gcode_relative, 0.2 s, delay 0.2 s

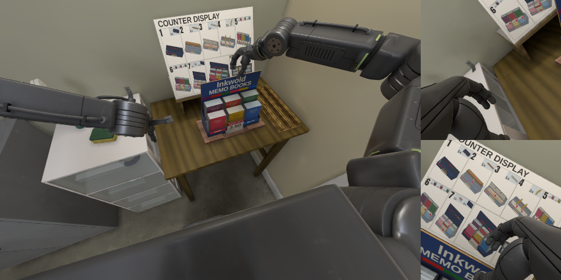R 619 -257 254, 10 27 -96, 99 4 11, 40, tips 12 13 104, 20 66 105, 6 66 105, -8 33 55, -18 33 49. L 461 98 179, 0 0 -100, -98 -17 0, 48, tips 13 -9 105, 20 -69 106, 6 -69 106, -8 -34 55, -18 -33 50. Base. Head -15 57. Camera 122 -19 591, 52 -14 -84, -26 -97 0

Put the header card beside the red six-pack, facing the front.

T1 G91 G1 X-15.9 Y-16.0 Z9.0 A0.0 B0.0 C0.0 S40.4
T2 G91 G1 X-0.4 Y-0.2 Z0.2 A0.0 B0.0 C0.0 S48.2
